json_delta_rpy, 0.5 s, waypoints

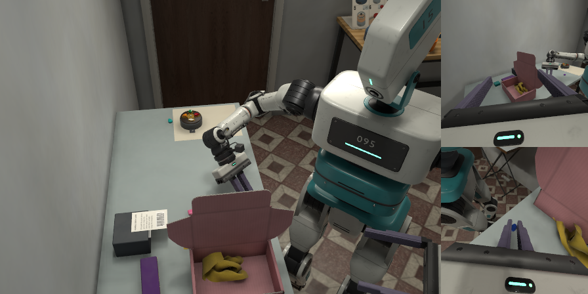R 250 -267 69, 10 70 -71, 99 -15 0, 15. L 410 129 318, 26 -96 -12, -96 -27 6, 128. Base. Camera 989 148 1085, -60 -44 -67, -60 80 0

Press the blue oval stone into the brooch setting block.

{"right": {"position": {"x": -56.1, "y": -104.1, "z": 47.1}, "rotation": {"roll": 0.2, "pitch": 0.3, "yaw": -32.7}, "grip": 0.00}, "left": {"position": {"x": -0.5, "y": -0.2, "z": 0.0}}, "base": {"forward": -0.1, "left": 0.0, "turn_left": 0.0}}
